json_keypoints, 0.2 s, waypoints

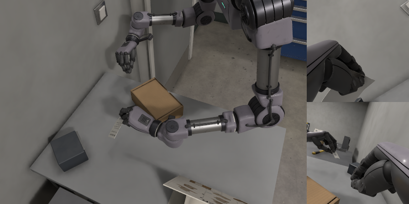R 419 -101 162, 7 67 -74, 59 57 57, 0, tips 15 41 124, 21 51 125, 5 49 125, -12 41 60, -27 39 55. L 451 152 162, 66 -48 -57, -47 33 -82, 0, tips 15 -42 123, 21 -52 125, 5 -53 124, -12 -43 56, -28 -40 51. Base. Camera 375 779 1012, -4 -62 -78, -99 13 -5
{"right": {"points": [410.3, -180.9, 251.1, 413.3, -106.7, 156.3, 425.1, -95.2, 167.7], "thumb": [14.8, 40.8, 123.7], "index": [20.8, 51.2, 125.3], "middle": [5.0, 49.0, 124.7], "ring": [-11.6, 41.5, 60.1], "little": [-27.3, 38.6, 54.6]}, "left": {"points": [371.3, 209.6, 230.8, 446.3, 155.6, 153.6, 455.7, 148.9, 170.0], "thumb": [15.0, -42.2, 122.6], "index": [20.9, -52.0, 124.9], "middle": [5.0, -53.3, 123.7], "ring": [-11.8, -42.8, 56.1], "little": [-27.8, -40.3, 50.6]}, "base": [0.0, 0.0, 0.000]}

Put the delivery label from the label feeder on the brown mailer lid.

{"right": {"points": [410.6, -181.8, 251.3, 413.6, -107.5, 156.5, 425.4, -96.1, 168.0], "thumb": [15.3, 43.9, 122.7], "index": [20.7, 48.6, 124.6], "middle": [5.0, 48.6, 123.8], "ring": [-11.4, 41.3, 59.5], "little": [-27.1, 37.9, 54.2]}, "left": {"points": [371.5, 208.6, 230.5, 446.8, 154.7, 153.5, 456.2, 148.1, 169.9], "thumb": [17.9, -55.6, 117.4], "index": [19.9, -41.3, 120.1], "middle": [5.0, -46.6, 120.0], "ring": [-11.7, -42.8, 56.1], "little": [-27.6, -40.4, 50.5]}, "base": [-20.7, -38.7, 0.087]}
